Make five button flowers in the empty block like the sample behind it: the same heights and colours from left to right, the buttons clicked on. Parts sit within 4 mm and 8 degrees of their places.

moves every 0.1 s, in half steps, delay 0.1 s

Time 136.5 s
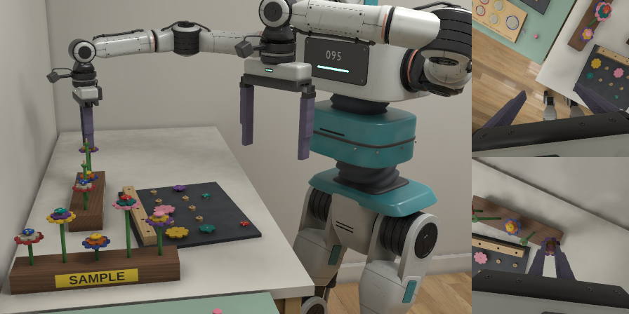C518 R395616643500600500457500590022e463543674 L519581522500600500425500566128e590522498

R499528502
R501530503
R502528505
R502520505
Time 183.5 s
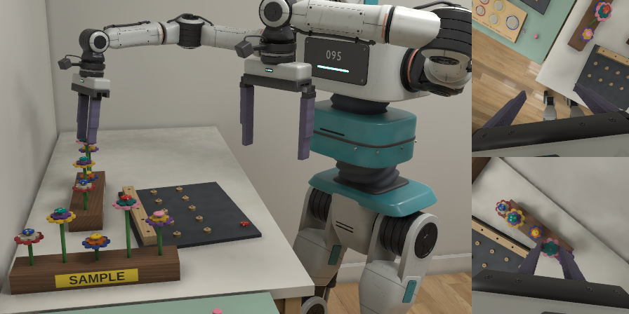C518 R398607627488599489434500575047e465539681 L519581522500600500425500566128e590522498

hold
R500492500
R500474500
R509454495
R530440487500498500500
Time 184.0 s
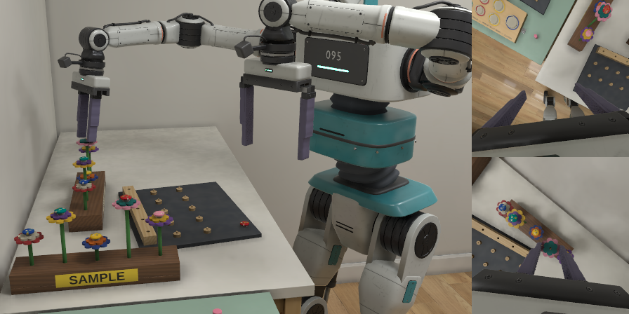C518 R398605627488599490434500575047e465538681 L519581522500600500425500566128e590522498

R557456480e512478527
R581490471500496500500
R594518468500494500500
R599528466501494498500
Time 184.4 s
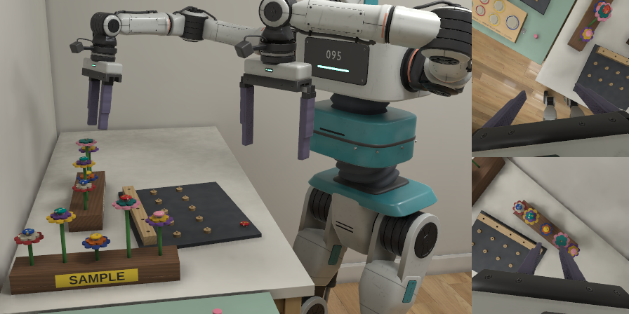C518 R410597623488599489433500574047e468534686 L519581522500600500425500566128e590522498

R600528464499494497497
R600528464499494497497e505502513
R598530463501494498500e502498505
R597530460500494500500e498500495
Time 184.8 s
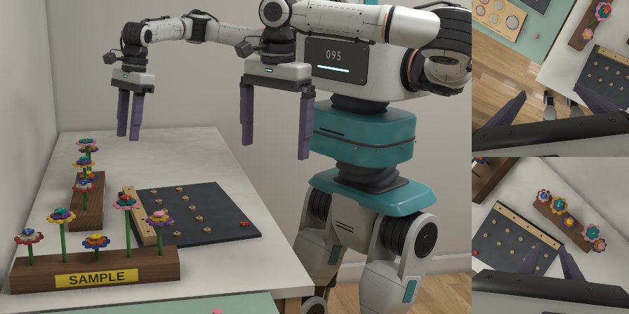C518 R431603615488599489429500571047e469536691 L519581522500600500425500566128e590522498

R597532460499494497500e494502484
R596530458499494497500
R596532458499494497500
R593534454498494499500
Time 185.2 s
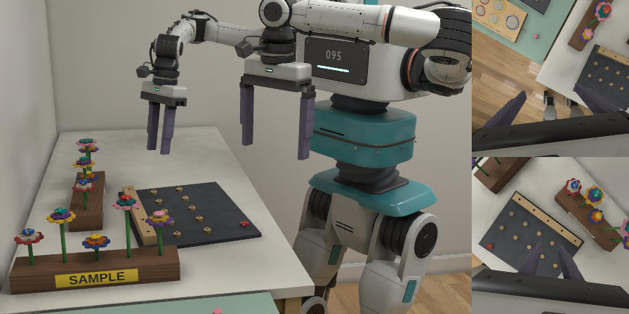C518 R452609607489599489427500568044e468536689 L519581522500600500425500566128e590522498

R591534453500494500500
R590534451501492498500e483494431
R588534450499492497497e486496424
R587534449498494499500e489502418
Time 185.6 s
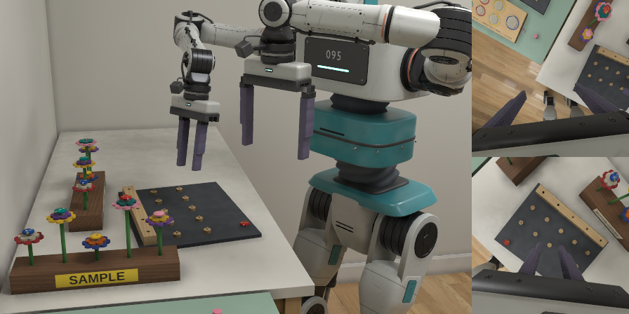C518 R473617596490599488423499564044e465536676 L519581522500600500425500566128e590522498

R587536447498494499500e492508411
R586536445498492499500
R584536446500492500500
R578536448500492500500
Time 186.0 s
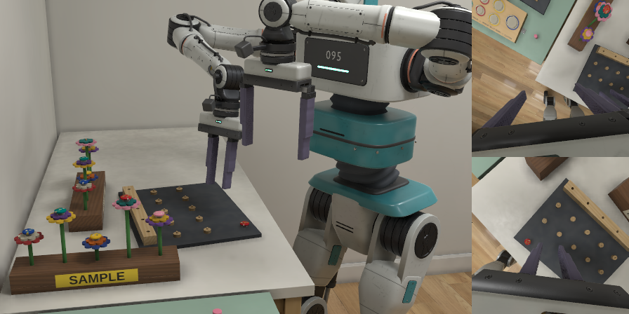C518 R492625585490599487420500560041e463537656 L519581522500600500425500566128e590522498

R563534458
R538532473498498499500
R519524487499498497500
hold
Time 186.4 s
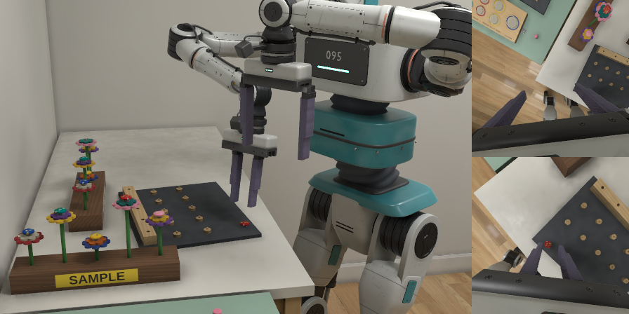C518 R505632576490599487418499557041e465542639 L519581522500600500425500566128e590522498

hold
R500500500
hold
hold
R500514500
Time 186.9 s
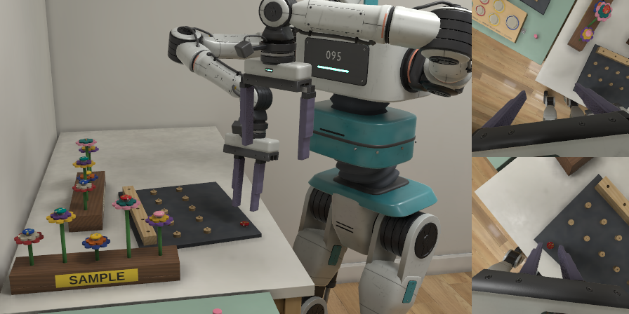C518 R506634575491599487418500557041e466543638 L519581522500600500425500566128e590522498

R500528500e500508496
R499538502
R499542502
R500538500
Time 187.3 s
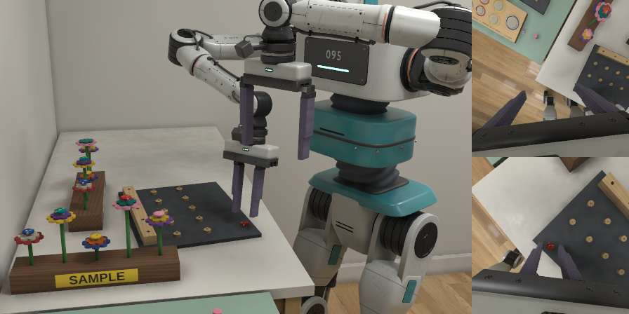C518 R506639575492599487418500557041e466546637 L519581522500600500425500566128e590522498

R498528499
R498514499
hold
hold
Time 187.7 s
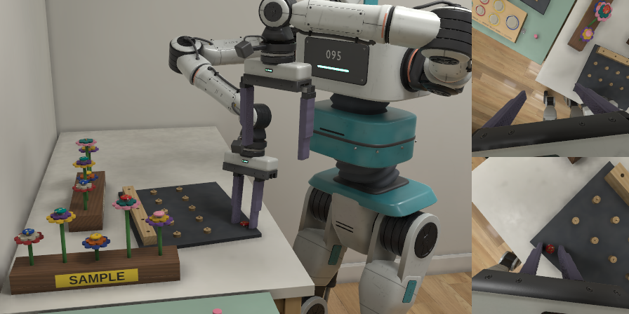C518 R506645575491599487418500557041e466550636 L519581522500600500425500566128e590522498

R502498501499500502472
hold
R500500500500500500500
hold
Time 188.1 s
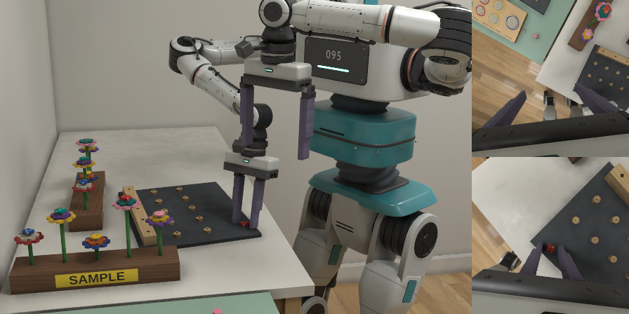C518 R506645575491599487418500557041e466550636 L519581522500600500425500566128e590522498

hold
hold
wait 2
R500482500
R495464502
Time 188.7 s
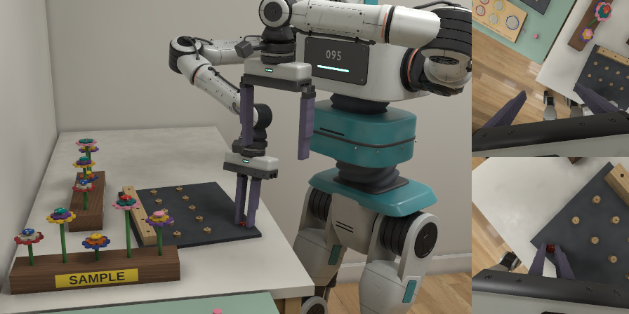C518 R506645575491599487418500557022e466550636 L519581522500600500425500566128e590522498

R473452516500502500500
R447448531500504500500
R426450541500506500500e485462586
R417454548500506500500e491464593
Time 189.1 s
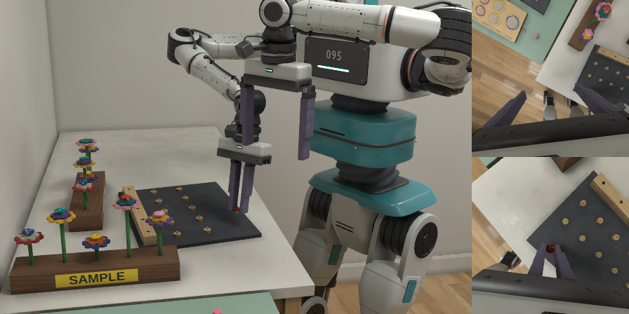C518 R500636579491599487418500558022e464544644 L519581522500600500425500566128e590522498

R416456550502506501500
R413456551502508501500
R413456551502508501500
R414456549502506501500
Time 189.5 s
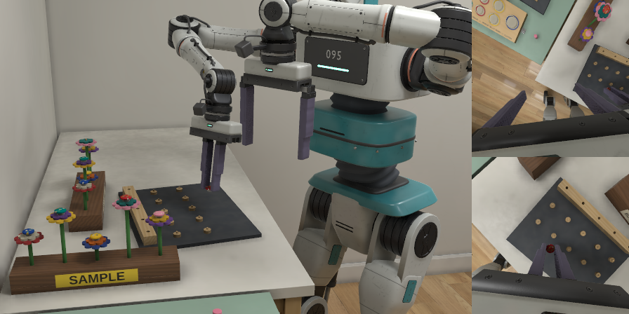C518 R482626589490599487421500562022e463538666 L519581522500600500425500566128e590522498

R414456549502506501500
R412456550500508500500e519488566
R413456551500508500500
R414456549502508501500
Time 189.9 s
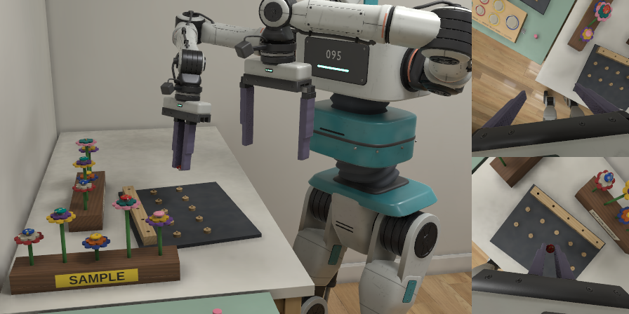C518 R463616600490599488425501566022e466536683 L519581522500600500425500566128e590522498

R412456548502508501500
R412458548501506503500
R411458546501506503500
R410460545502508501500
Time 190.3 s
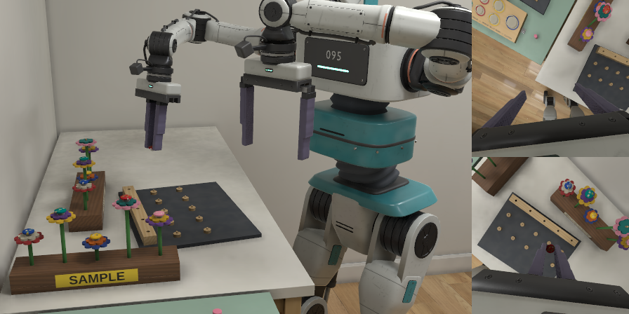C518 R444606611490599488428501570022e470536692 L519581522500600500425500566128e590522498

R409460542500508500500e502490501
R408462539499506502500e499486493
R403464535501506503500e494486480
R402468533
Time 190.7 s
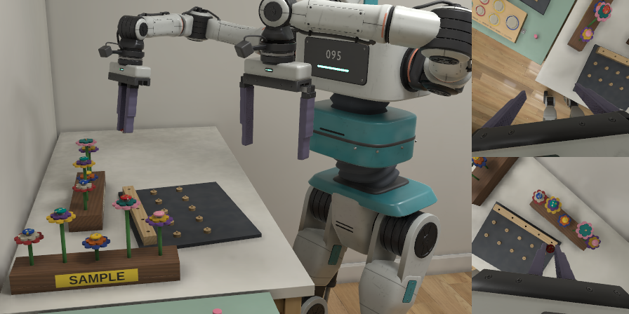C518 R424597620489599489432501573022e470534692 L519581522500600500425500566128e590522498

R403472524501504503500
R410480519501504503500
R436498511501504503500
R463514505
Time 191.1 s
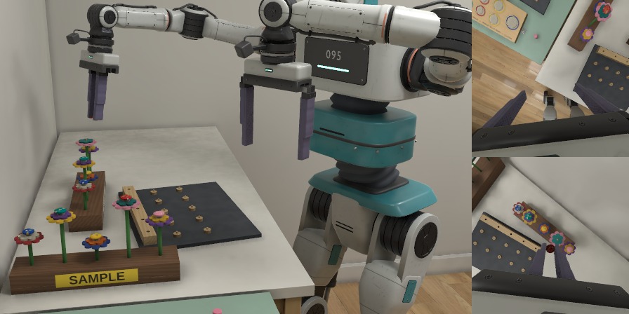C518 R406591626489599489434501575022e467532683 L519581522500600500425500566128e590522498

R482514501
hold
hold
R500500500
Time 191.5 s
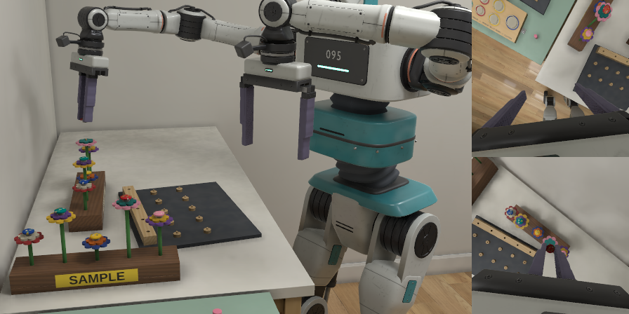C518 R398593627488599490435500576022e466533680 L519581522500600500425500566128e590522498

hold
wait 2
R500516500
R501534498
R499548497
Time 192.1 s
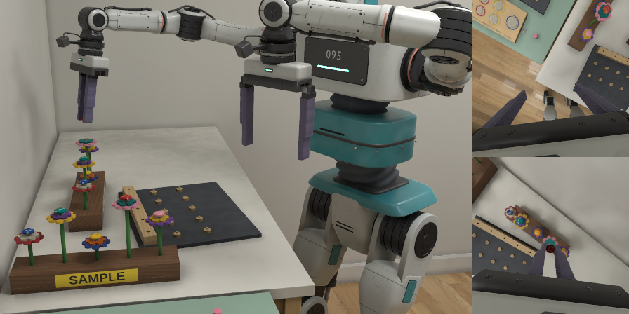C518 R398594627488599490435500576022e466534680 L519581522500600500425500566128e590522498

R500550500
R500538500e499506502
R500524500
R500518500
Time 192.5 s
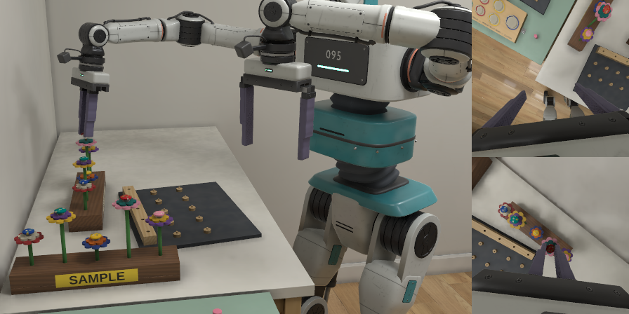C518 R398604627488599490435500576022e465537680 L519581522500600500425500566128e590522498

R500520500
R500524500
R499528502
R500530504
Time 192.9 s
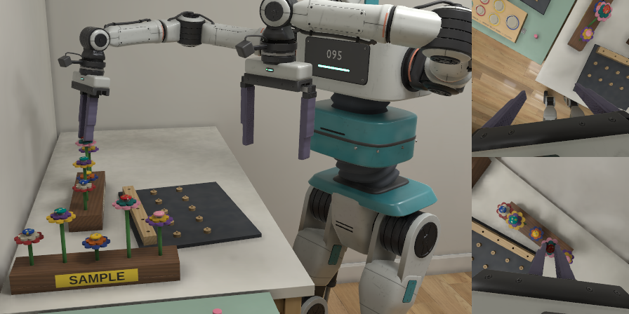C518 R398606626487598489435500576022e465537680 L520581522500600500425500566128e590522498

R499528506
R501520507
R501510507
R501500507
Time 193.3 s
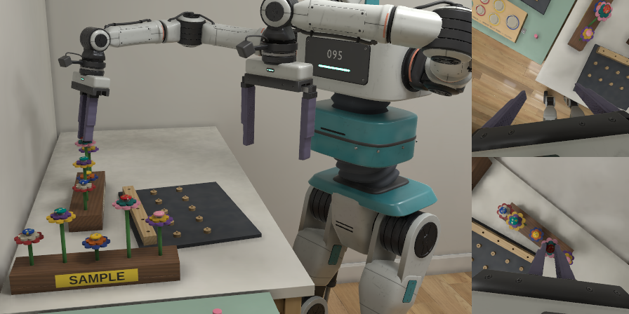C518 R398606626487598488435500576022e465538681 L520581522500600500425500566128e590522498

R502492505
R501490503
hold
hold
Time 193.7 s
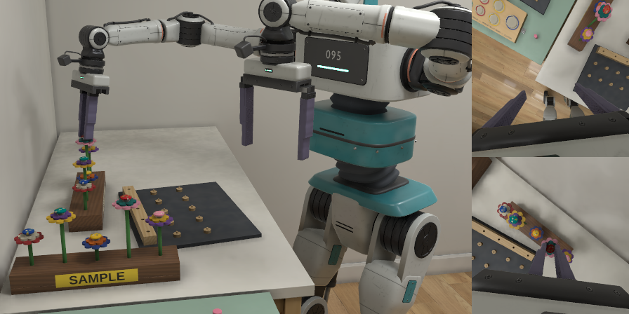C518 R398605627488599489435500576022e465537681 L519581522500600500425500566128e590522498

hold
hold
R500504500
R500508500502500501513
R500508500
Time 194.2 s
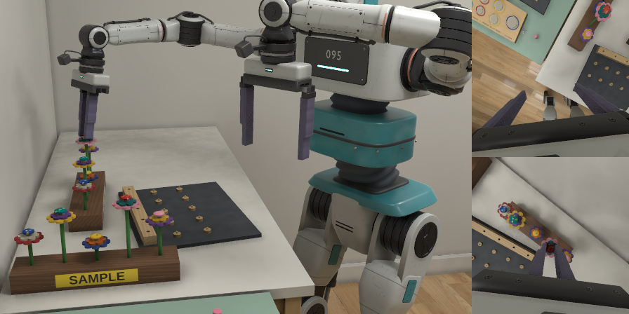C518 R398605627488599489435500576022e465537680 L519581522500600500425500566128e590522498

hold
hold
R500496500
R500484500
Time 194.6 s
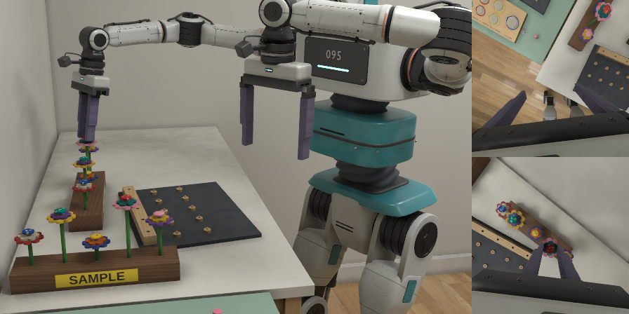C518 R398606627488599490435500576035e465538680 L519581522500600500425500566128e590522498

R503468497500500500503
R519452487501498498500
R537444471502494495505
R555444457505492494500e504468486
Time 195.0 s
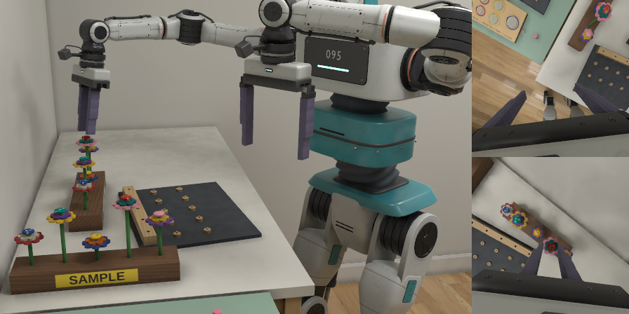C518 R400600626488599490434500576038e466535680 L519581523500600500425500566128e590522498

R567448449507490494506
R572450447507490494500
R573452445505490494505
R571452444506490492500
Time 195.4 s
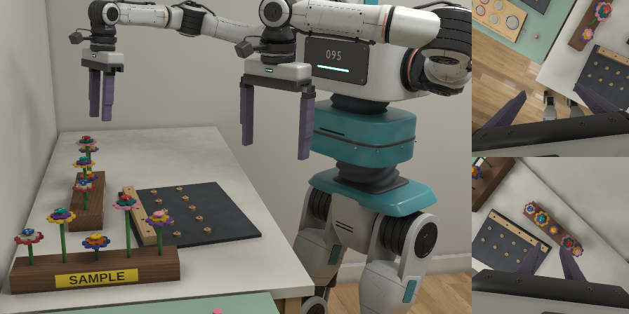C518 R413588615493600494429499571049e466529677 L519581522500600500425500566128e590522498

R570452446506490492505e502468461
R568454447505492494500e506466463
R563458454505492494500
R548468467504494495500
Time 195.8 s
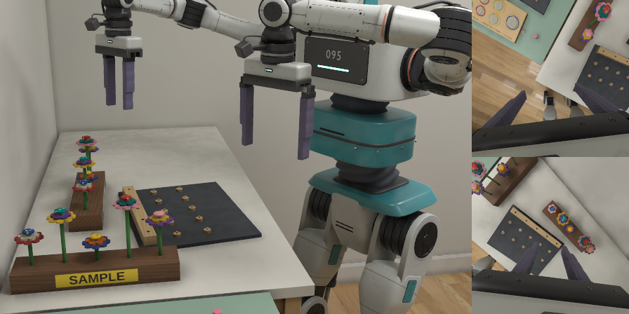C518 R427578605497600497425500566059e467523670 L519581522500600500425500566128e590522498

R530478476503496497500
R515490487
hold
hold
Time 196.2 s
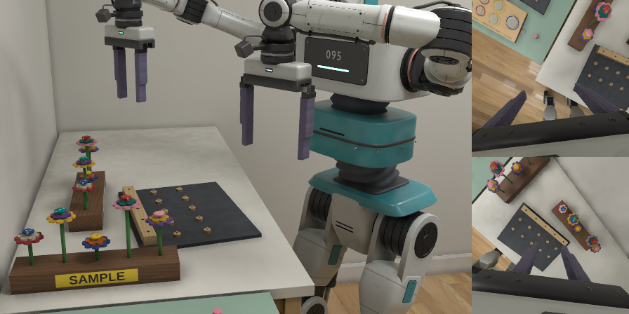C518 R436572598500600500422499563059e467520664 L519581522500600500425500566128e590522498

hold
hold
hold
hold
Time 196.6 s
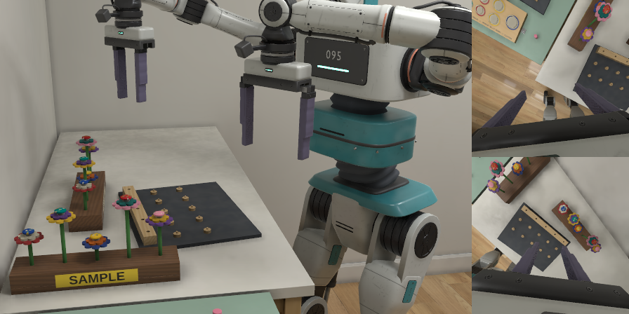C518 R436572598500600500422500563059e467520665 L519581522500600500425500566128e590522498

hold
hold
hold
hold
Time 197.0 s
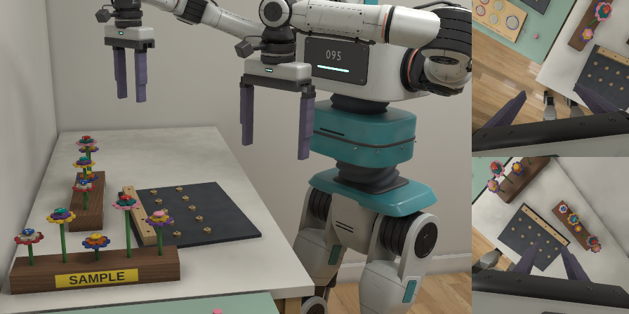C518 R436572598500600500422500563059e467520665 L519581522500600500425500566128e590522498

hold
hold
hold
hold
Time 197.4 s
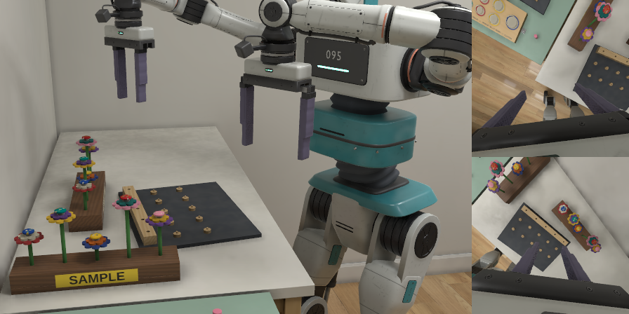C518 R436572598500600500422500563059e467520665 L519581522500600500425500566128e590522498

done
